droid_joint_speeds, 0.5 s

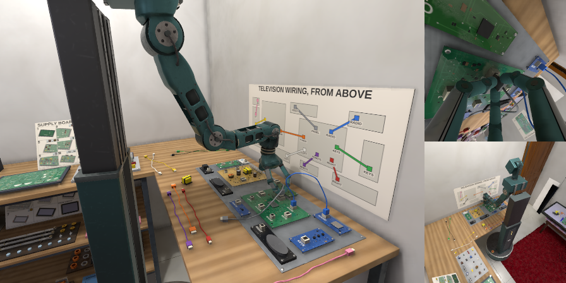R joints -13 19 76 4 -95 93, 509 17 846, 9 -58 -81, 16 -79 59, 10, tips 0 -5 151, 16 9 151, -14 8 151. Torso joints 771. Base. Camera 97 -704 1294, 19 94 -28, 98 -22 -5

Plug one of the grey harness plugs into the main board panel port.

[0.00, 0.00, -0.03, 0.00, 0.03, 0.00, 0.90, 0.000, 0.000, 0.000, 0.000, 0.000, 0.000, 0.000, 0.000, 0.000, 0.000, 0.000, 0.000, 0.000]
